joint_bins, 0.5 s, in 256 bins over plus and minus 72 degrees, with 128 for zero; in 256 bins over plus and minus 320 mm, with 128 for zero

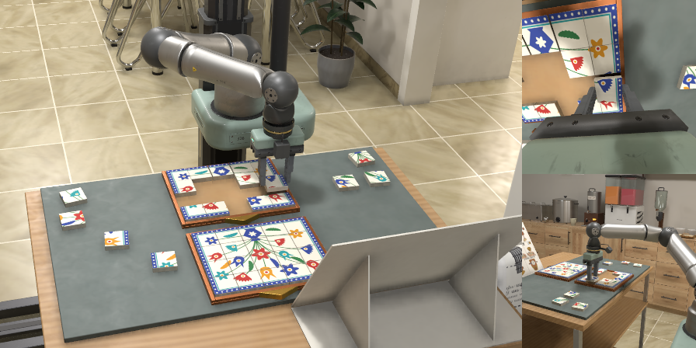R joints 55 67 92 92 -67 91 -140, 577 -74 56, 0 0 -100, 3 100 0, 48. Torso joints 360. Base. Camera 2057 -615 1069, -80 27 -54, 30 95 5

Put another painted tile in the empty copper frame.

129 129 128 129 127 127 126 88 128 128 128 128
